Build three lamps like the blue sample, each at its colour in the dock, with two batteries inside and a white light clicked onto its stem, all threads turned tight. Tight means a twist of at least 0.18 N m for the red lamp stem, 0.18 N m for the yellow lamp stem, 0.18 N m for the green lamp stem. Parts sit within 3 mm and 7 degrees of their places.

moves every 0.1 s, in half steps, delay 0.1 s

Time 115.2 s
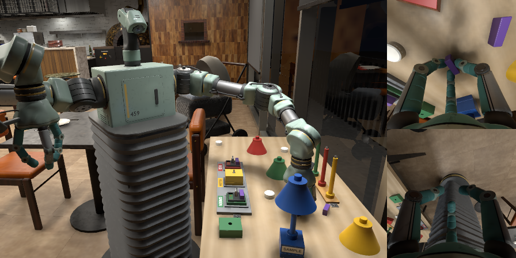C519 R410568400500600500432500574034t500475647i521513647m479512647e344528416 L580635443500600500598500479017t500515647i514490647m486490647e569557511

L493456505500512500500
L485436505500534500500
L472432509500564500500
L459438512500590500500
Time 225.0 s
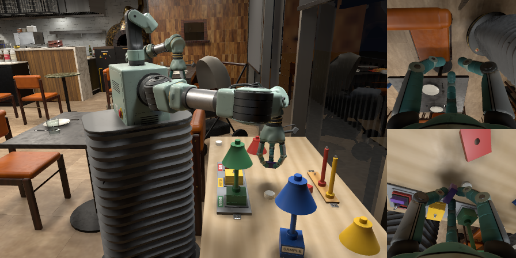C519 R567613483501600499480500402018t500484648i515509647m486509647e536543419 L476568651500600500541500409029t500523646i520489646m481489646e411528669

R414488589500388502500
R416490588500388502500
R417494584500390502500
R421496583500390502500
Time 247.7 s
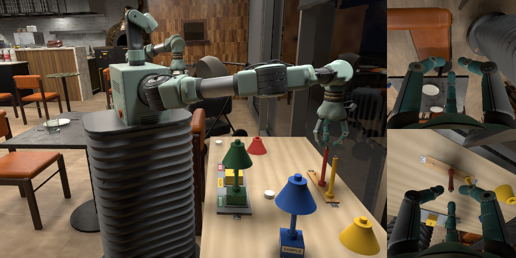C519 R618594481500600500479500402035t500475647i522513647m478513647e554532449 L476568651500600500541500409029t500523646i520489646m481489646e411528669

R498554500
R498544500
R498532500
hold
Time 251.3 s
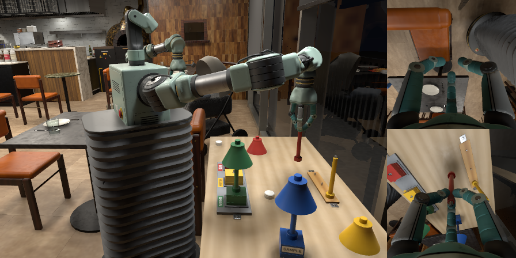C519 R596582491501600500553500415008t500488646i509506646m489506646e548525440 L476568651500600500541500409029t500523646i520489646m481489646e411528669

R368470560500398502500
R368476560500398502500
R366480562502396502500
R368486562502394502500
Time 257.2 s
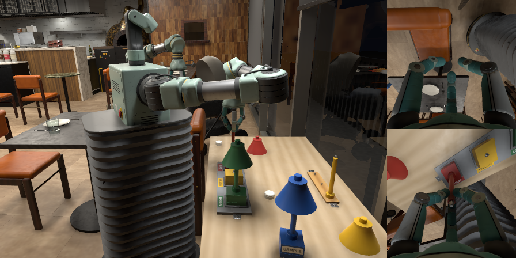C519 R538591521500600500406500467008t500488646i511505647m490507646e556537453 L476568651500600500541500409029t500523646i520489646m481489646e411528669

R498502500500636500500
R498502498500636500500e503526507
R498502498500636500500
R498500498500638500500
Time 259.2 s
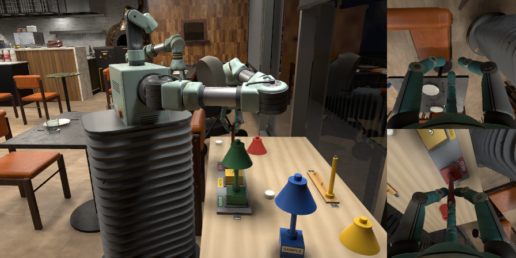C519 R538592521500600500441500581015t500484647i513507647m487508646e557545454 L476568651500600500541500409029t500523646i520489646m481489646e411528669

R498496498500356500500i504503500
R498498498500356500500
R498498498500358500500
R498498498502358500500
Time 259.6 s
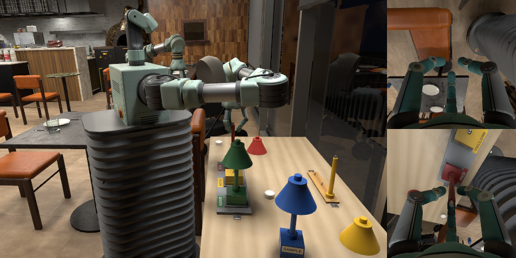C519 R538592521500600500401500512026t500479647i519510647m482510646e557540453 L476568651500600500541500409029t500523646i520489646m481489646e411528669

R498498498502358500500
R498498498502358500500
R498498498500356500500
R498498498500356500500
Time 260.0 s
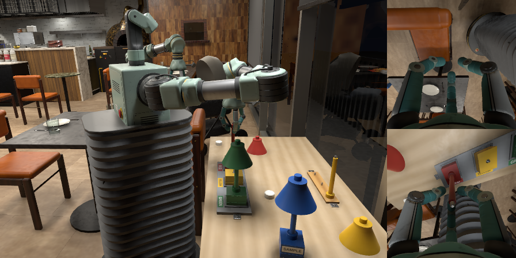C519 R538592521500600500423500436026t500479647i519511647m482510646e556535453 L476568651500600500541500409029t500523646i520489646m481489646e411528669

R498498498500356500500e496470499
R498498498502358500500
R498496498502358500500
R498496498502358500500
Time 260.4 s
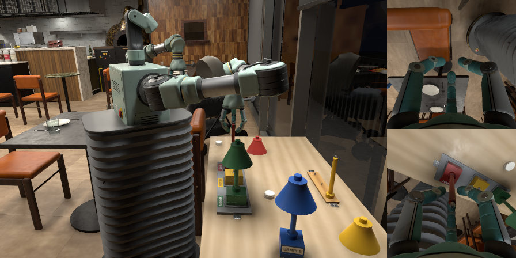C519 R538592521500600500494500400026t500479647i519511647m482510646e555531453 L476568651500600500541500409029t500523646i520489646m481489646e411528669

R498498498500358500500
R498498498500358500500
R498498498500356500500
R500498498500356500500
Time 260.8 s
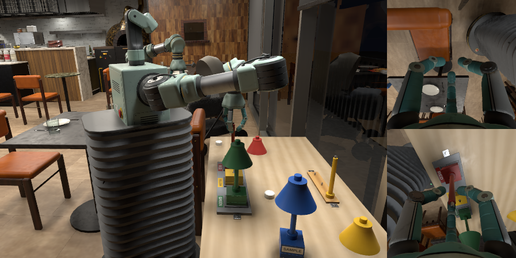C519 R538592521500600500568500427026t500479647i519511647m482510646e554527453 L476568651500600500541500409029t500523646i520489646m481489646e411528669

R498498498502356500500
R498498498502358500500
R498498498502358500500e493476503
R498498498500358500500
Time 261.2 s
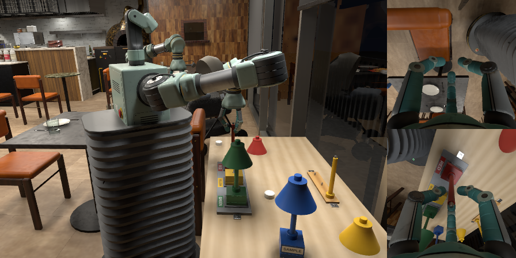C519 R538592521500600500600500500026t500479647i519511647m482510646e554524452 L476568651500600500541500409029t500523646i520489646m481489646e411528669

R498498498500356500500
R498498498500380500500
R500498498500424500500
hold
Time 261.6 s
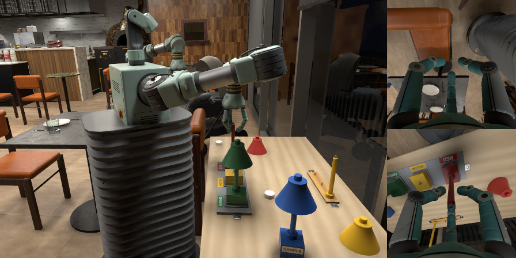C519 R538592521500600500570500571026t500479647i519511647m482510646e553520453 L476568651500600500541500409029t500523646i520489646m481489646e411528669

hold
hold
hold
Rt500505500i496498500m503498501
Rt500506500i495497500m508495501
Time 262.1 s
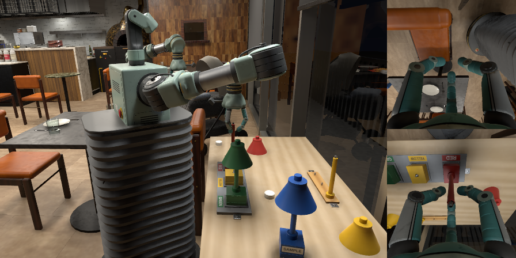C519 R539592521500600500558500581026t500479647i519511647m482510646e553520453 L476568651500600500541500409029t500523646i520489646m481489646e411528669

Rt500506500i495497500m504498500
Rt500506500i495497500m506497500
Rt500505500i495497500m504498499
Rt500504498i495497497m506497497
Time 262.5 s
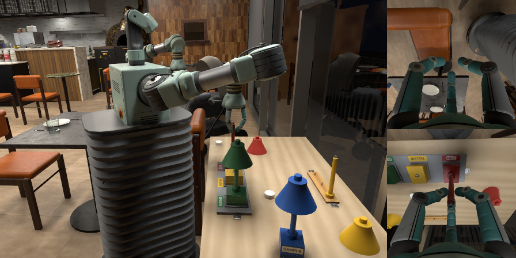C519 R538592521500600500559500581014t500485647i514508647m487507647e553520453 L476568651500600500541500409029t500523646i520489646m481489646e411528669

Rt500507495i491495494m511493493
R498498500t500508494i490494493m512493492
Rt500507496i492496495m510494494
R498496498t500508496i492496495m510494494
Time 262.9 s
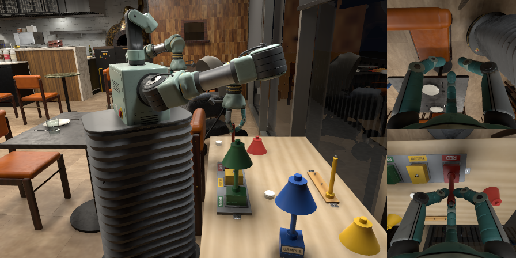C519 R539592521500600500559500581009t500487646i511506646m490506646e553520453 L476568651500600500541500409029t500523646i520489646m481489646e411528669

R501496496500508500500
R501496496500546500500
R501496496500590500500i491495495m510493494
R500496498500622500500
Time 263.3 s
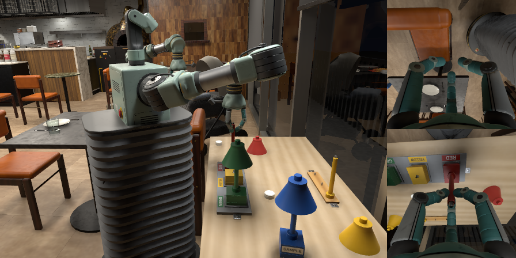C519 R539592520500600500564501577009t500487646i511506645m490506646e553520453 L476568651500600500541500409029t500523646i520489646m481489646e411528669

R500496498500636498500
R498496498500642498500
R498496498500642500500i489497495m509491494
R498496500500644500500t500510496i487496494m511490493
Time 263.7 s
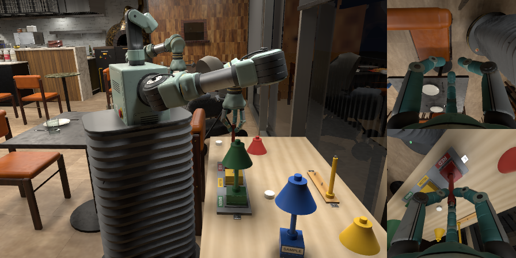C519 R539592520500600500599500515009t500487646i512505645m491507646e553523452 L476568651500600500541500409029t500523646i520489646m481489646e411528669

R498496500500644500500t500511495i486495493m512489492e504514501
R498496498500644500500t500510495i488496493m511490492
R498496498500644500500t500511494i486495492m512489491
R498496498500642500500m513488491
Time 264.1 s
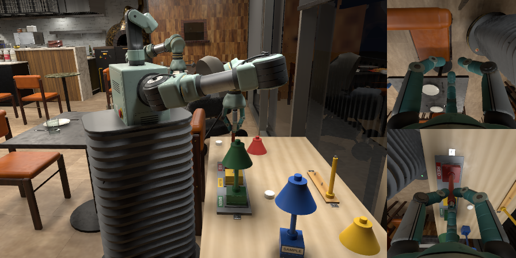C519 R539592520500600500579500438009t500487646i511505646m491507646e554526452 L476568651500600500541500409029t500523646i520489646m481489646e411528669

R498496498500642500500
R498496498500644500500
R498496498500644500500m513487490
R498496500498644498500
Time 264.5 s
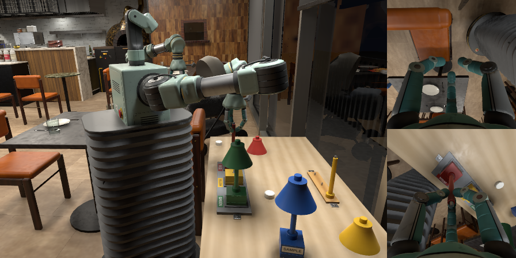C519 R539592520499600500509500400009t500487646i511505645m491506646e555530452 L476568651500600500541500409029t500523646i520489646m481489646e411528669

R498496500498644500500
R498496500498644500500
R498496498500644500500
R498496498500642500500
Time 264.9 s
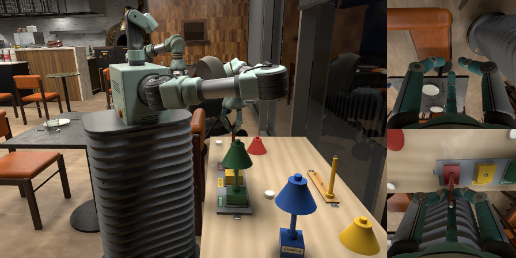C519 R539592520500600500433500426009t500487646i511505645m490506646e556534452 L476568651500600500541500409029t500523646i520489646m481489646e411528669

R498496498500642500500
R498496498500642500500i485496492m512487490e503522507
R498496498498644500500
R498496498498644500500
